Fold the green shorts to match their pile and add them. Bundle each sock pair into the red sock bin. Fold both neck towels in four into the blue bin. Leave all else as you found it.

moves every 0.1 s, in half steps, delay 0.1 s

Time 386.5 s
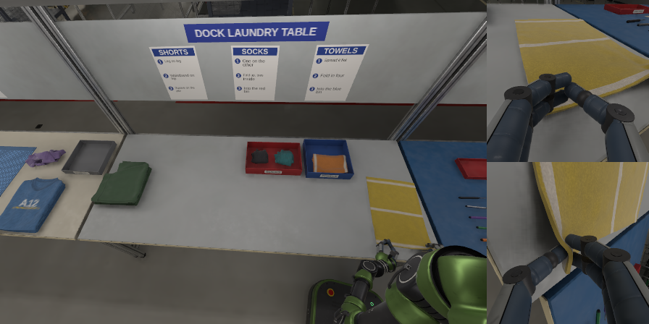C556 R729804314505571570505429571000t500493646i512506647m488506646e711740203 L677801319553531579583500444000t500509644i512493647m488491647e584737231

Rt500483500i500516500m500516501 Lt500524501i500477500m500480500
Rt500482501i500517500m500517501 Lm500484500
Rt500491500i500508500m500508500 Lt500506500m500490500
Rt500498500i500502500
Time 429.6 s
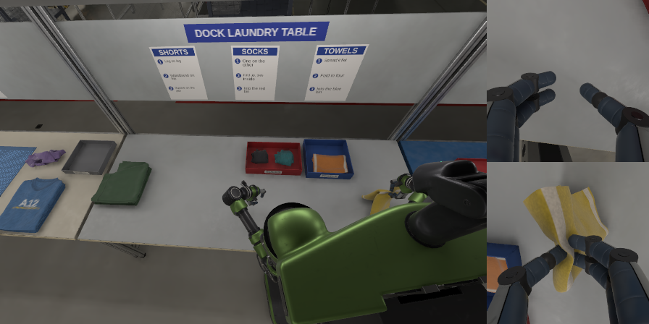C556 R684762376499599511513511402000t500492644i512509646m488508645e634745297 L512779374530594517582466545027t500523645i512478646m488478646e528745286

R500458553509460497500
R498462554509460497500
R497468556509460497500
R497472556509462497500
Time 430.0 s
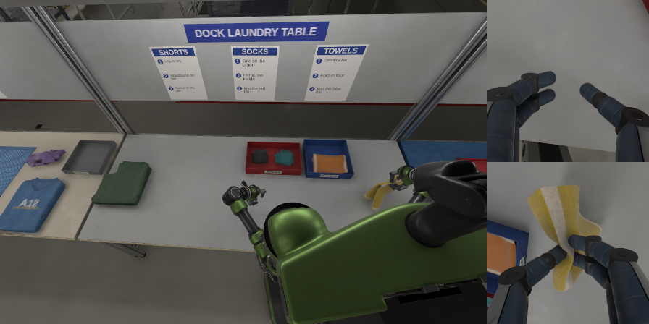C556 R684756384498599515532514406000t500492644i512509646m488508645e639745303 L512779374530594517582466545027t500523645i512478646m488478646e528745286

R497480558507462497500
R497486558507460497500
R497490560505460497500
R495494560505460497500
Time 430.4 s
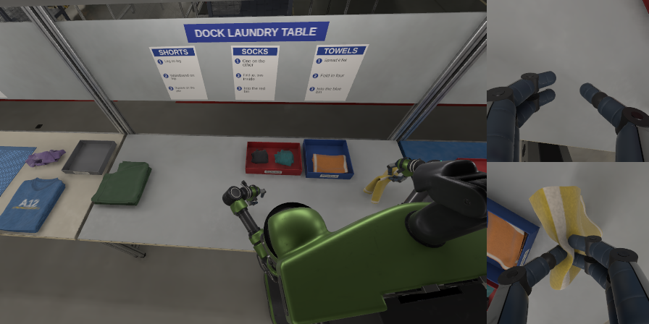C556 R683753395496598518555517418000t500492644i512509646m488507645e648743314 L512779374530594517582466545027t500523645i512478646m488478646e528745286

R495494560505460497500
R495496560505460497500
R495496562505460497500
R494496564504462499500
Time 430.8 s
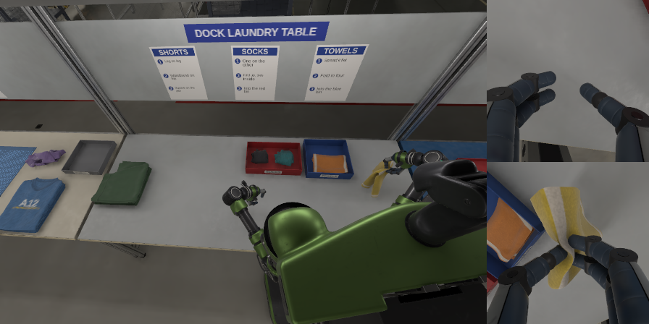C556 R683752404495598519570517430000t500492644i512509646m488507645e652742320 L512779374530594517582466545027t500523645i512478646m488478646e528745286

R492496566504460499500
R492496566504460499500
R491498569504460499500
R491498571504460499500
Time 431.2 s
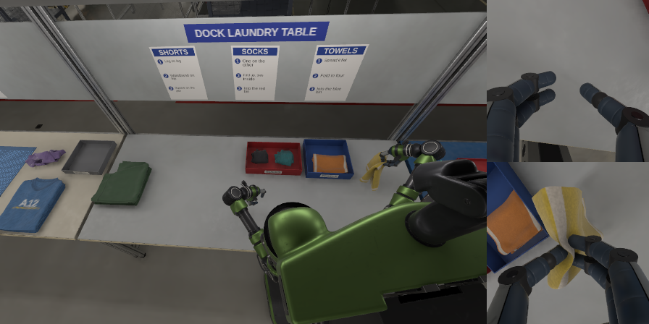C556 R681752416491598519585518450000t500492644i512509646m488507645e659737333 L512779374530594517582466545027t500523645i512478646m488478646e528745286

R490498575504460499500
R488496579502460498500
R487498583500462498500
R485500585501464496500
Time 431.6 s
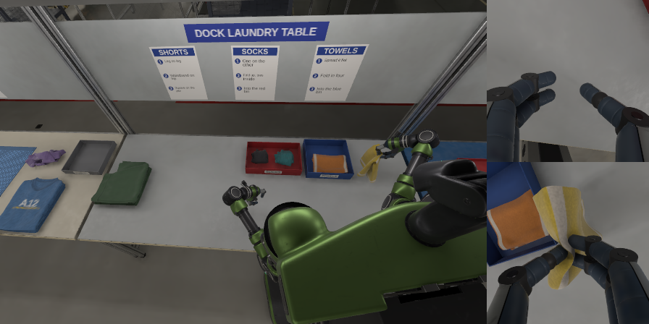C556 R680752429487598518594517471000t500492644i512509646m488507645e663730346 L512778374530594517582466545027t500523645i512478646m488478646e528745286

R485502587501464494500
R484502580501468494500
R487498559501476496500
hold
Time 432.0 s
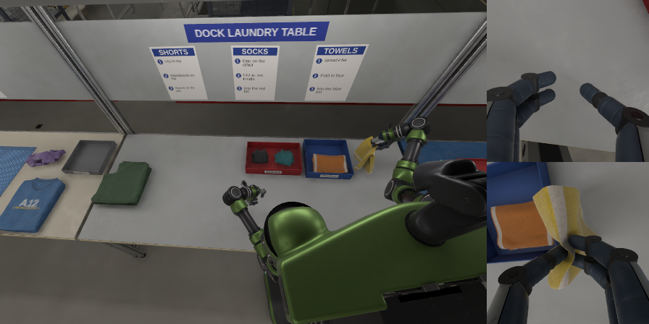C556 R678753443487598515598515489000t500492644i512509646m488507645e666720358 L512779374530594517582466545027t500523645i512478646m488478646e528745286

hold
hold
hold
hold
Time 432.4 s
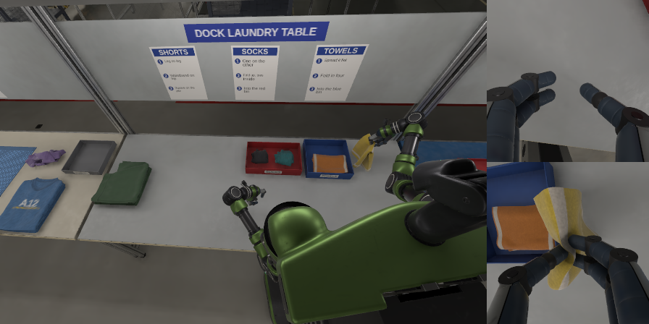C556 R677753446487598514599514493000t500493644i512509646m488507645e666719360 L512778374530594517582466545027t500523645i512478646m488478646e528745285

hold
hold
hold
hold
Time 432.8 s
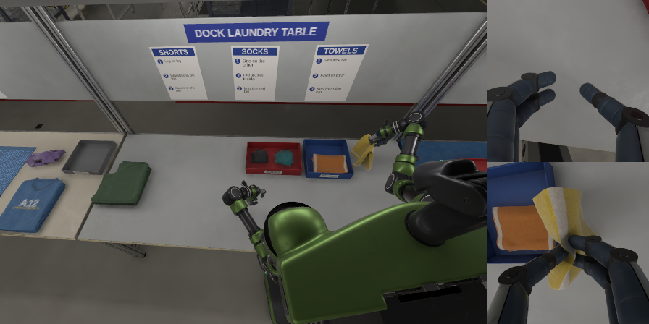C556 R677753446487598515599514493000t500493644i512509646m488507645e666719360 L512779374530594517582466545027t500523645i512478646m488478646e528745286

hold
hold
hold
hold
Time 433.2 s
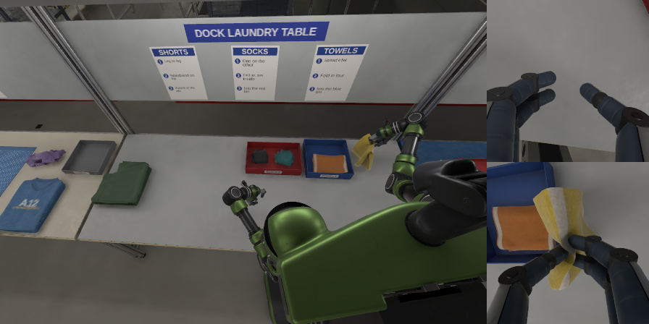C556 R677753446487598515599514493000t500493644i512509646m488507645e666719360 L512778374530594517582466545027t500523645i512478646m488478646e528745285

hold
hold
hold
hold
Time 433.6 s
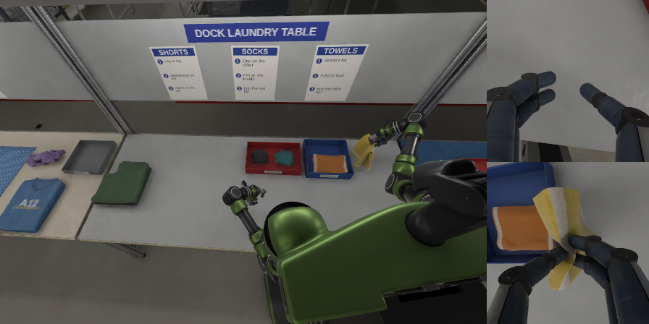C556 R677753446487598515599514493000t500493644i512509646m488507645e666719360 L512779374530594517582466545027t500523645i512478646m488478646e528745286

hold
hold
hold
hold
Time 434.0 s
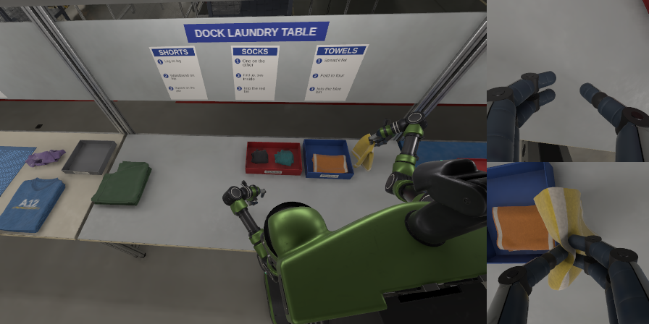C556 R677753446487598515599514493000t500493644i512509646m488507645e666719360 L512779374530594517582466545027t500523645i512478646m488478646e528745286

hold
hold
hold
hold
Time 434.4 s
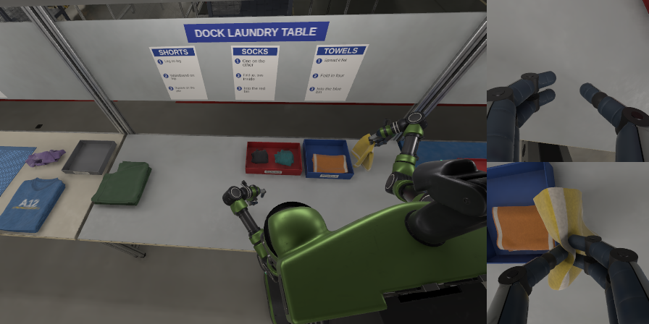C556 R677753446487598515599514493000t500493644i512509646m488507645e666719360 L512779374530594517582466545027t500523645i512478646m488478646e528745286

hold
hold
hold
hold
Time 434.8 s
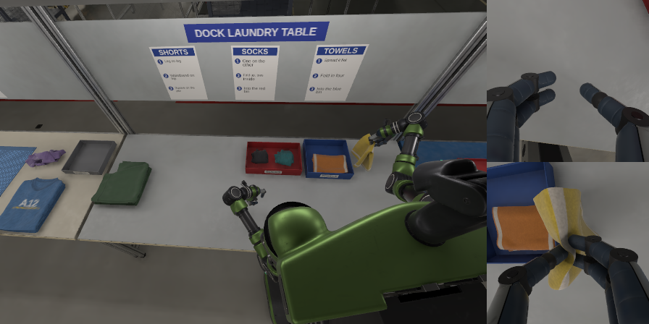C556 R677753446487598515599514493000t500493644i512509646m488507645e666719360 L512779374530594517582466545027t500523645i512478646m488478646e528745286

hold
hold
hold
hold
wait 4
